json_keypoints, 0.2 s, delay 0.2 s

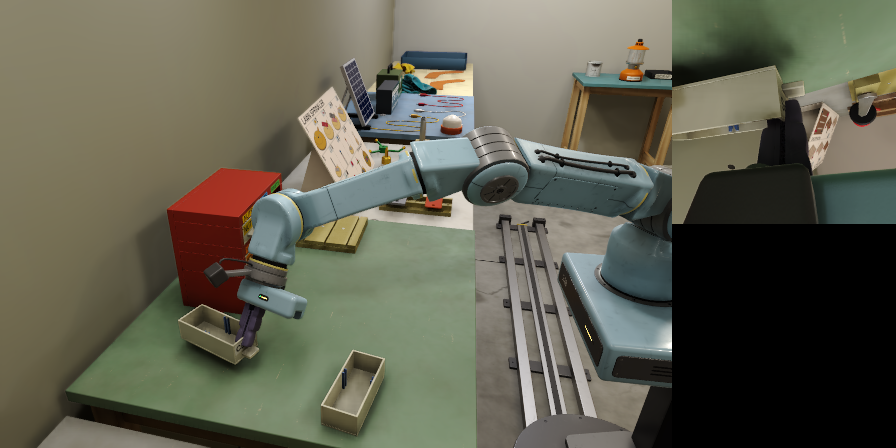R 763 345 55, 22 53 -82, -92 39 0, 2. Base. Camera 522 917 552, 15 -88 -45, -99 -16 -1
{"arm": {"points": [736.3, 281.6, 152.7, 773.0, 341.1, 54.5, 753.2, 349.4, 54.5]}, "base": [0.0, 0.0, 0.000]}

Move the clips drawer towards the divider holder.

{"arm": {"points": [673.6, 257.5, 161.0, 713.2, 314.6, 62.7, 695.2, 323.4, 62.5]}}
